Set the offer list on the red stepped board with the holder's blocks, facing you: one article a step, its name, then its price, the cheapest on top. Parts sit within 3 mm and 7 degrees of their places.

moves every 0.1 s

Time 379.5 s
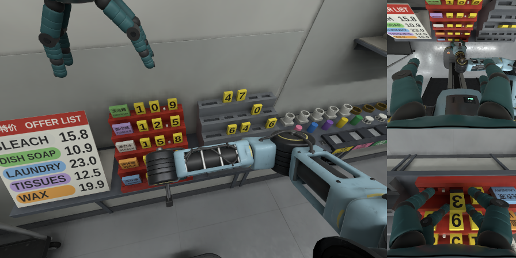C549 R480638316492592538402500480059t518462631i519537631m481534632r481491632e560588306 L467535315500600500598500521111t519566631i519434631m481434631r481566631e426495252 E489549

R501500500
R502501500
R502503500
R501505499
R501506499
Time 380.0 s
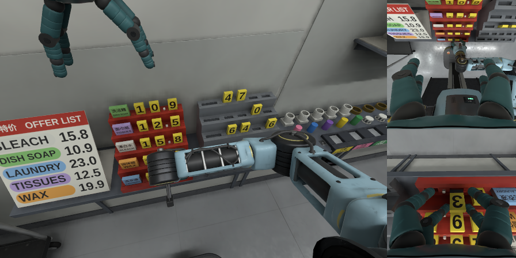C549 R481639316492592538402500480059t518462631i519537631m481534632r481491632e560588305 L467535315500600500598500521111t519566631i519434631m481434631r481566631e426495252 E489549

R500507499
R500507499
R500507499
R501507499
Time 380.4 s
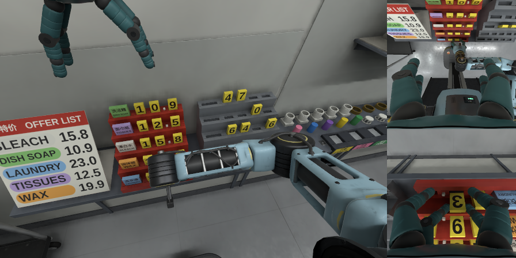C549 R481641316492592538402500480059t518462631i519537631m481534632r481491632e560589305 L467535315500600500598500521111t519566631i519434631m481434631r481566631e426495252 E489549

R501507499
hold
hold
hold
Rm500506500r500494500
